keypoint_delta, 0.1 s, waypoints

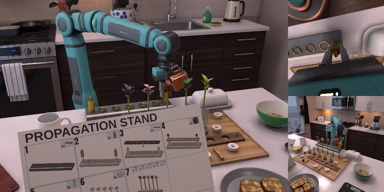R 90 516 1133, 0 100 0, 96 0 29, 24. Camera 582, 0 42 91, 100 1 0

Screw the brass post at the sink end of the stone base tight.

R500499500516501537485501462
